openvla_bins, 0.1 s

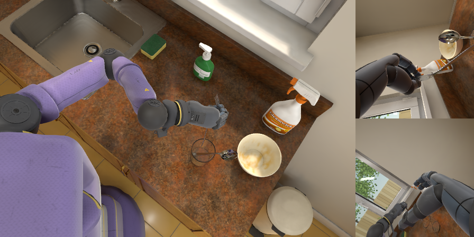R 70 269 533, -19 -95 26, 98 -15 16, 83, tips 17 -11 104, 26 92 107, 7 92 107. L 107 -24 742, 49 -40 77, -85 -42 33, 0, tips 17 -33 104, 26 -47 106, 7 -47 106. Camera 1836, 6 -39 -92

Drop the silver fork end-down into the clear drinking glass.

128 128 128 128 128 128 255 128 128 128 128 128 128 128 128 128 126 135 139 128 128 128 0 128 128 128 128 128 128 128 128 128
